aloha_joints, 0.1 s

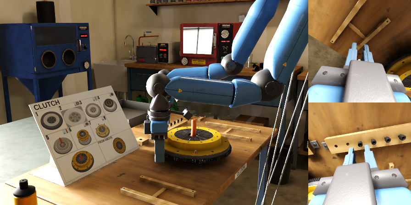R joints 18 18 66 0 -84 13, 515 -360 877, 0 0 -100, -52 -86 0, 26. L joints 2 16 82 0 -97 -2, 532 233 944, 0 0 -100, 0 -100 0, 17. Torso joints 839. Base. Camera 516 1194 1343, 3 -97 -23, -100 -3 -1
[0.039, 0.272, 1.425, 0.002, -1.698, -0.036, 0.18, 0.321, 0.312, 1.157, 0.001, -1.469, 0.221, 0.28, 0.839, 0.000, 0.000, 0.000]

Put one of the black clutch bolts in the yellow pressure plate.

[0.040, 0.272, 1.424, 0.003, -1.698, -0.036, 0.18, 0.325, 0.318, 1.133, 0.002, -1.452, 0.217, 0.28, 0.839, 0.000, 0.000, 0.001]
